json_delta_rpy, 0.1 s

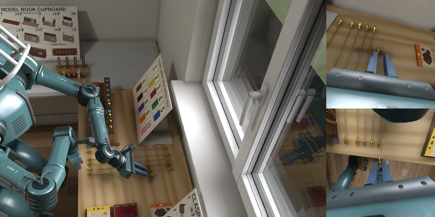R 336 -89 100, 15 9 -98, 49 -87 -1, 10. L 609 -59 43, 77 10 -63, 14 -99 1, 17. Base. Camera 591 -1016 1349, 5 72 -69, 100 1 8

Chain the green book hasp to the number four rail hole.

{"right": {"grip": 0.00}}
